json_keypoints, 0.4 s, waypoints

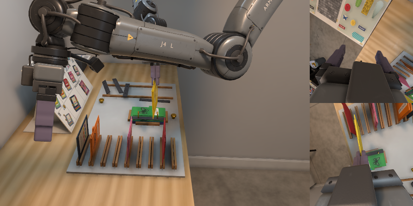R 201 -130 1031, 14 39 -91, 85 -52 -9, 4. L 635 266 1177, 25 27 -93, -12 -94 -31, 94. Base. Camera 657 779 1496, -39 -78 -48, -90 43 4
{"right": {"points": [184.2, -177.2, 1139.7, 191.4, -124.2, 1031.6, 211.5, -136.6, 1029.4]}, "left": {"points": [604.9, 232.9, 1288.4, 628.0, 212.0, 1159.2, 641.4, 319.6, 1194.6]}, "base": [0.0, 0.0, 0.000]}

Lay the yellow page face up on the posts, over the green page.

{"right": {"points": [137.1, -278.6, 1116.2, 157.7, -194.1, 1032.9, 169.7, -207.7, 1024.5]}, "left": {"points": [604.8, 232.9, 1288.3, 628.1, 212.2, 1159.2, 641.4, 319.7, 1194.6]}, "base": [0.0, 0.3, 0.000]}
